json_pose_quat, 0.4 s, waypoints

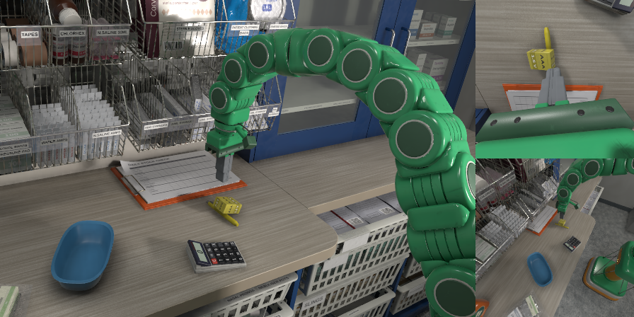R 694 105 122, 0 0 -100, -21 98 0, 0. Camera -188 737 715, 71 -54 -45, -56 -82 12
{"arm": {"position": [0.694, 0.105, 0.122], "rotation": [0.000, -0.105, 0.994, 0.001], "gripper": 0.000}}

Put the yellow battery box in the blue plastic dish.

{"arm": {"position": [0.698, 0.084, 0.112], "rotation": [-0.006, -0.088, 0.995, 0.052], "gripper": 0.037}}
